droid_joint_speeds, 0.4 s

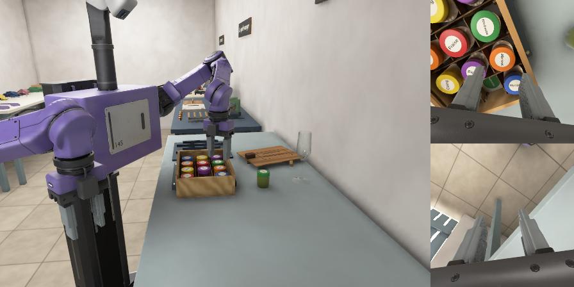R joints 104 101 91 138 -36 -127 97, 320 -360 108, 0 0 -100, 24 97 0, 46. L joints 134 44 57 125 -38 -88 0, 386 136 106, 0 0 -100, 100 -8 0, 51. Torso joints 694. Base. Camera 773 -690 434, -42 86 -30, 90 43 -1

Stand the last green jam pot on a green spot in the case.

[0.00, 0.00, 0.00, 0.00, 0.00, 0.00, 0.00, 0.51, -0.18, -0.14, -0.10, -0.71, 0.06, -0.06, 0.07, 0.46, 0.001, 0.000, 0.000, 0.000]
